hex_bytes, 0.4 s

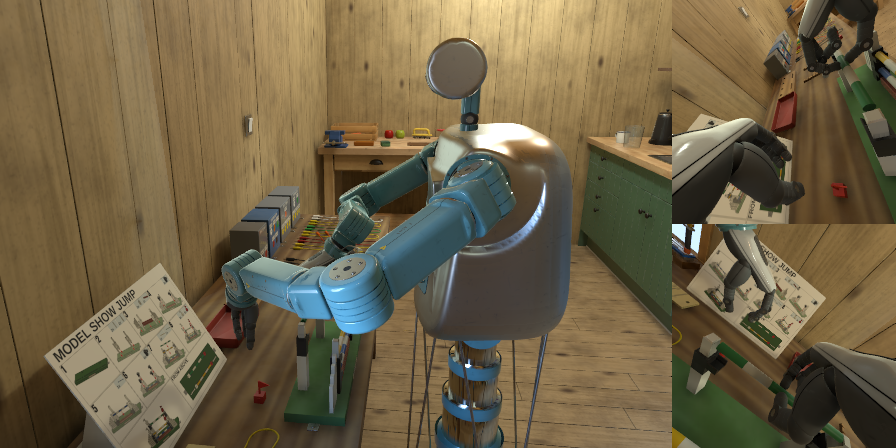R -67 549 1111, -1 100 -7, -99 0 17, 1, tips 18 34 106, 20 56 108, 7 44 63. L -200 563 981, 0 100 0, 41 0 -91, 33, tips 16 -23 125, 21 -70 126, 4 -70 126. Base. Camera 725, 0 30 95, 100 1 0

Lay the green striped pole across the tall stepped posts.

7FE7FF871800800800FFF800800800800800800800800800800800800800800800A8C800800800800800800800800800800800800
